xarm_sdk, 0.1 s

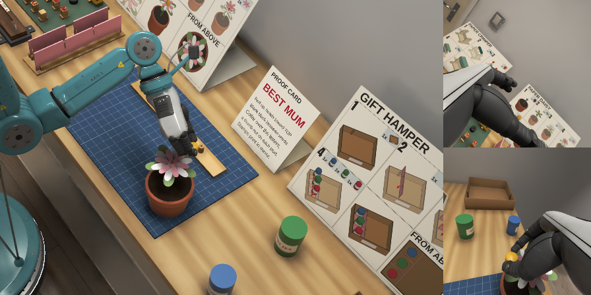R 277 -566 194, 29 -37 -88, -77 -64 1, 10, tips 16 28 124, 15 62 125, 6 43 73. L 390 86 330, 46 -88 -6, -88 -47 3, 96, tips 15 12 123, 21 -106 124, 4 -106 125. Base. Camera -406 -970 1236, 55 27 -79, 58 -80 12
right.set_servo_cartesian([277.0, -565.6, 194.4, 179.3, -28.2, -50.2])
right.set_gripper_position(85)
right.move_thumb(15.7, 27.8, 124.3)
right.move_index(15.4, 61.5, 125.1)
right.move_middle(6.5, 43.4, 72.8)
left.set_servo_cartesian([390.0, 86.5, 330.0, 155.7, -85.9, -37.9])
left.set_gripper_position(850)
left.move_thumb(15.1, 11.9, 123.1)
left.move_index(21.2, -105.6, 124.3)
left.move_middle(4.1, -106.2, 125.3)
base.move(0.0, 0.0, 0.0)

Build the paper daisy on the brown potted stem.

right.set_servo_cartesian([243.2, -549.0, 193.1, 178.7, -28.0, -52.6])
right.set_gripper_position(72)
right.move_thumb(16.0, 29.0, 124.2)
right.move_index(15.2, 60.7, 125.6)
right.move_middle(6.4, 43.2, 72.6)
left.set_servo_cartesian([390.0, 86.5, 329.7, 155.7, -85.9, -37.9])
